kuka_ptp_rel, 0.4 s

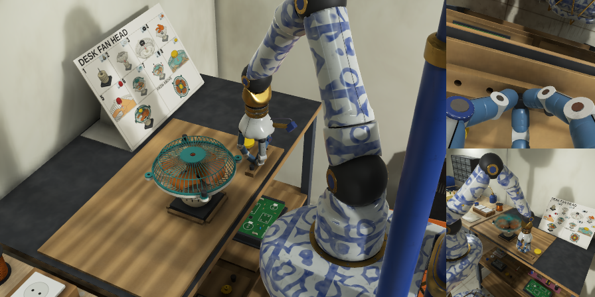R joints 48 31 13 118 -12 32 -101, 382 -238 36, 0 1 -100, 25 97 1, 6, tips 0 -12 145, 10 6 145, -9 5 145. Torso joints 556. Base. Camera -107 801 960, 39 -69 -61, -88 -47 -4

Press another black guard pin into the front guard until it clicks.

PTP_REL {A1 -0.05, A2 -0.30, A3 0.08, A4 0.13, A5 0.08, A6 0.16, A7 0.06}
GRIP(14.9)
SET_thumb({thumb_x 0.0, thumb_y -2.5, thumb_z 2.0})
SET_index({index_x 2.5, index_y 0.8, index_z 3.2})
SET_middle({middle_x -2.8, middle_y 1.4, middle_z 3.4})
